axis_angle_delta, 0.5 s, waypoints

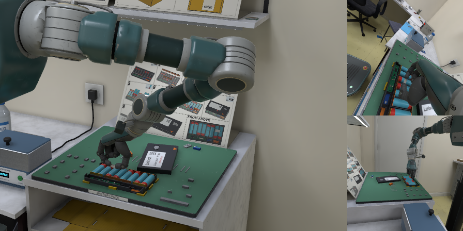R 328 -125 55, 0 0 -100, 16 99 0, 8, tips 18 31 107, 18 61 108, 6 45 63, -10 43 56, -22 42 51. Base. Camera -780 -726 677, 88 34 -34, 37 -93 4

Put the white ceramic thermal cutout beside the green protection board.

position: -2.5 -0.8 -2.0; rotation: 0.01 0.05 1.00 10.5; gripper: 0.0; thumb: 0.0 0.5 -0.3; index: 0.1 -0.8 -0.4; middle: 0.0 -0.1 0.0; ring: 0.0 0.0 0.0; little: 0.0 0.0 0.0
base: 0.0 0.0 0.0
